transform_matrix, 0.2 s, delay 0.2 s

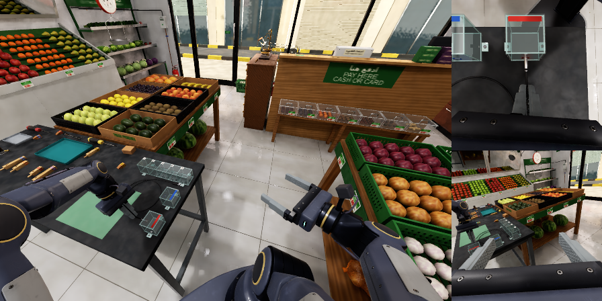R 220 -316 262, 97 20 -15, 20 -98 -6, 110. L 504 122 44, -29 -21 -93, -60 80 0, 2. Base. Camera 46 -42 647, 66 -37 -65, -49 -87 0
right matrix: 0.162 0.197 0.967 0.220 -0.023 -0.979 0.204 -0.316 0.987 -0.056 -0.154 0.262; gripper: 0.110
left matrix: -0.747 -0.600 -0.285 0.504 -0.560 0.800 -0.215 0.122 0.357 -0.001 -0.934 0.044; gripper: 0.002
base: 0.000 0.000 0.000

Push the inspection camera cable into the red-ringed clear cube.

right matrix: 0.161 0.198 0.967 0.220 -0.023 -0.979 0.204 -0.316 0.987 -0.055 -0.153 0.262
left matrix: -0.748 -0.599 -0.285 0.479 -0.560 0.800 -0.215 0.098 0.357 -0.001 -0.934 0.044; gripper: 0.000
base: 0.000 0.000 -0.001
